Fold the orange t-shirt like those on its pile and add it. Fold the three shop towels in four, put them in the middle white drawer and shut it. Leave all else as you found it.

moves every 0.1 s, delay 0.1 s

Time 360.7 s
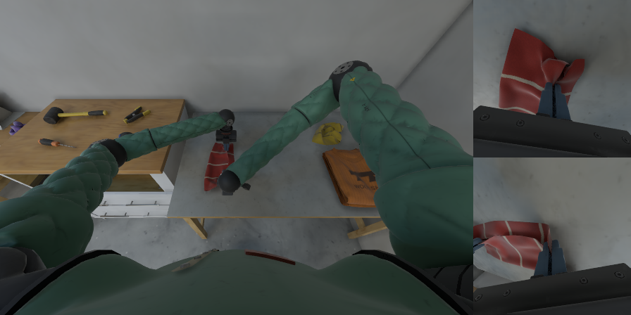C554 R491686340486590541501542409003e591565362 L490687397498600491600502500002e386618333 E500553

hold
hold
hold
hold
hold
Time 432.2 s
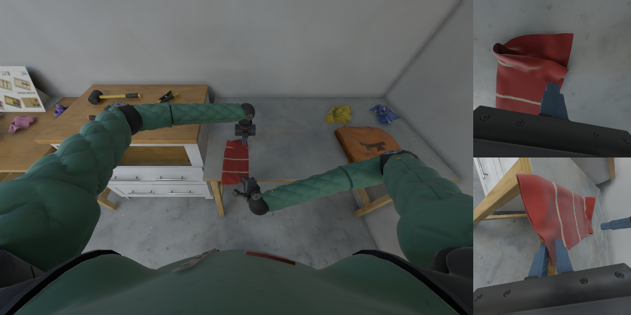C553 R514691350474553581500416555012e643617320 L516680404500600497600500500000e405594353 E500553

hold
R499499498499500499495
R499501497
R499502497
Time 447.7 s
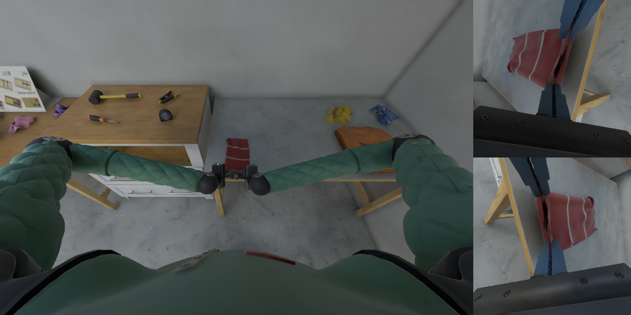C553 R514681359474570567500431572003e646604326 L491681360529569567500570428002e357603322 E500553

R501475519484500500500 L501476521483500500500
R501478518484500500500 L501478520483500500500
R501480518483500500500e497463514 L501481519484500500500
R501482519483500500500e493463515 L501483520483500500500
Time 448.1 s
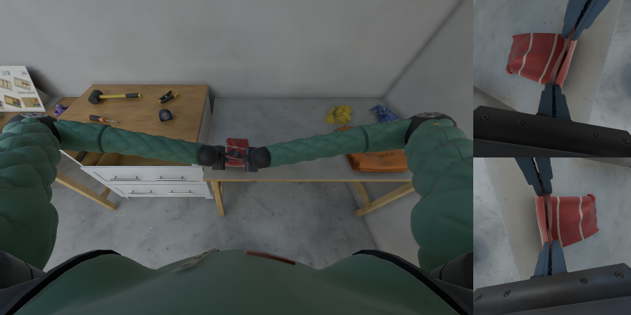C553 R515671367474584548500450587003e648588332 L492671370529583547500550413002e357586329 E500553

R501485518483500500500 L500486519483500500500
R501489517483500500500 L500488519484500500500
R501490518483500500500 L500490519483500501500e514474516
R501491518483500500500 L501491519483500501500
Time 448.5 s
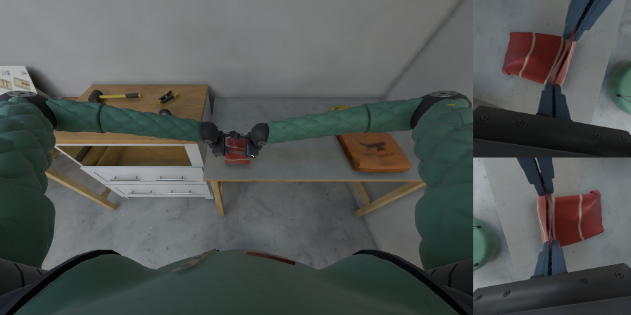C553 R515666376474593526500474596003e646574336 L492666378530592526500527404002e360573334 E500553

R501492517484500500500 L501492518484500500500
R501494517484500500500 L500494518484500500500
R501495518483500500500 L500495518483500500500
R501497518483500500500 L501497518483500500500
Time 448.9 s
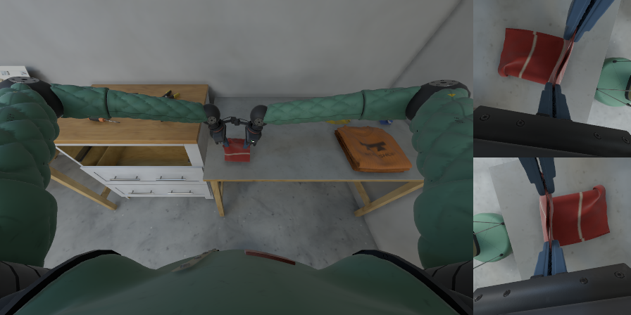C553 R515663384474597502500498600003e642569340 L492663387529596502500502400002e366566339 E500553

R501499518483500500500e479507513 L501499519483500500500e524509514
R502502518484500500500 L501503519484500500500
R501504519484500500500 L501504519484500500500
R501508519483500499500 L500507519483500501500
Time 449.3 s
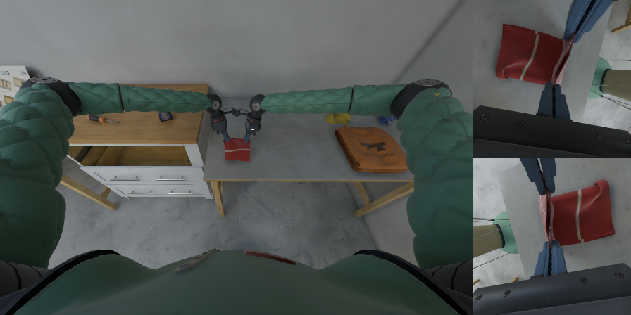C554 R516664392474594478500523597003e636570344 L493664395530593478500477403002e374569344 E500553

R501509519484500499500 L500509520484500500500
R501510520484500500500 L501511520484500500500
R501513520484500500500e461524514 L501512520484500500500e543524516
R501516521484500500500e454525515 L500516521484500501500
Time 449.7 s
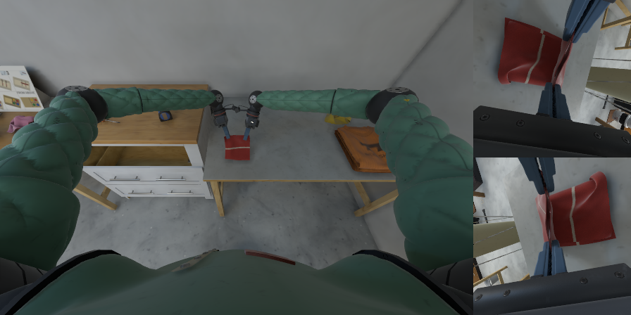C554 R516669401474585455500547588003e625578348 L493669404530584455500453412002e385577348 E500553

R501520522484500500500 L500521522484500501500
R501524522484500500500 L501524522485500500500
R501525520485500499500 L501525521486500500500
R501515511492500499500 L500515511491500501500
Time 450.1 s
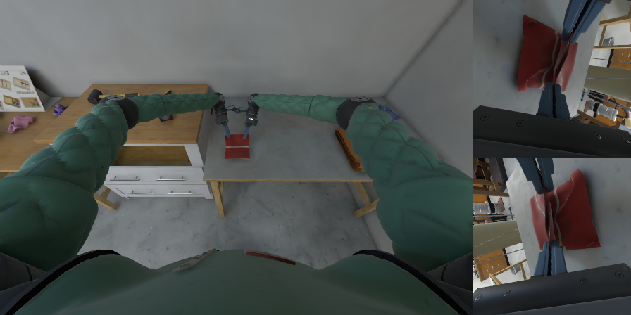C554 R516678411473571435500567574003e607589353 L493678414530571436500433426002e404588353 E500553

hold
hold
hold
hold
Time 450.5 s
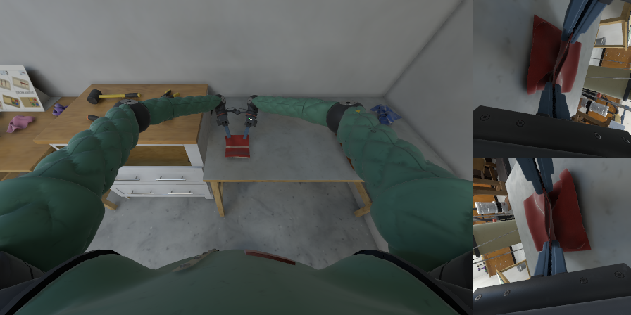C554 R517681413474569432500570571003e600593353 L494681416529568433500429429002e412592354 E500553

R500501500499500500500 L500500501
L500500501
hold
hold
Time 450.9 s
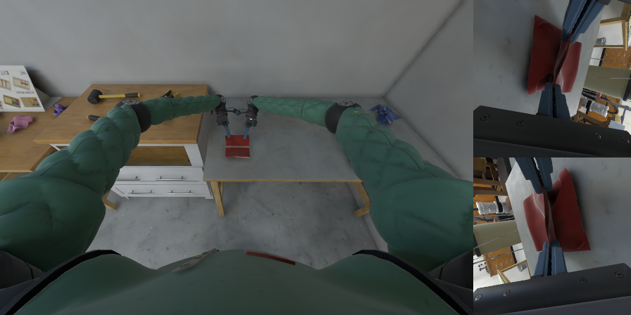C554 R517681413474568432500571571003e599594353 L494681416529568432500429429002e413593354 E500553

R500497498
hold
R500503501 L500501500499501500500
R500508503499500500500 L500505503498501501500
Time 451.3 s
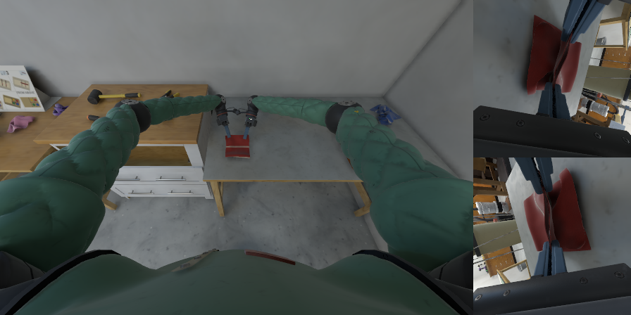C554 R517681413474568432500571571003e599593354 L494681416529568432500429429002e413593354 E500553

R499511504498499500500 L500507504498501502500
R499510504498500500515 L500506504499501502514
R499508502498500500504 L500504502499501501504
R500504500499500499509 L500501499499501500509
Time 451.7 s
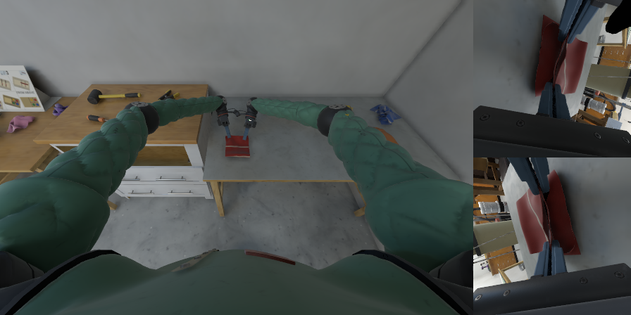C554 R516686415473566430500573569014e593597353 L494684418527566430500427431005e419595355 E500553

R500499498e478504503 L499498497
R500496496500500500512 L499496496500500501513
R500495499 L500495498
R501496503 L500496501
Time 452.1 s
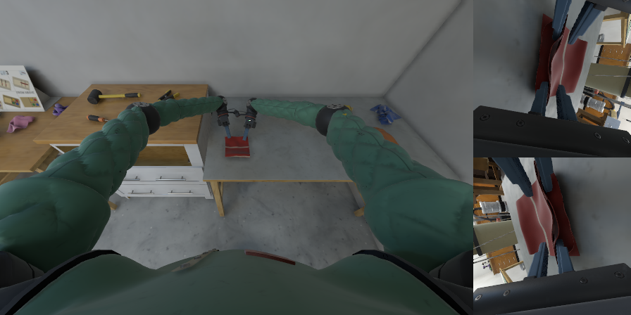C554 R516686415474566429500573568016e592597354 L494684418526566429500427432016e420596355 E500553

R501496508 L500496505
R501497510 L500496508
R501497512 L500496510
R502496512 L500496509
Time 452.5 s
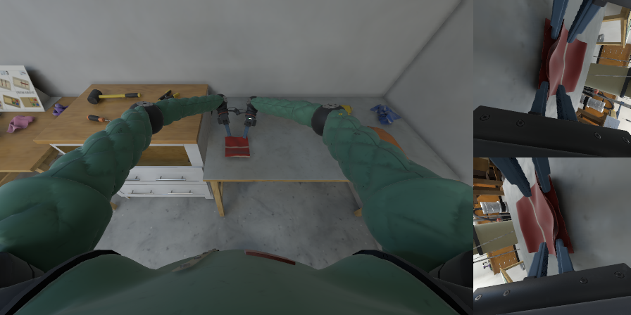C554 R517685420474566429500573568016e588597355 L494683421526566429500427432016e423595355 E500553

R502496512 L499495508
R502495511501500500503 L500494507501501500505
R508484508506500499500 L502485506506501501500e518492504
R516471504513500499506e528476503 L504474504512501501500e492477506
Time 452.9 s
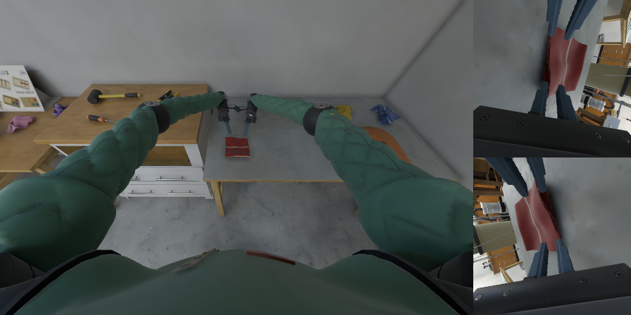C554 R517684425474566430500573569016e581597355 L494681426526567430500428431016e430596356 E500553

R522463503516500500500e543468501 L506466503516501502500e483471504
R522461502517500500500 L508465501517501502500e484473504
R523460503517500500500 L507464503518501502500e485473503
R521461504517500500500 L505466504517501501500e488475502
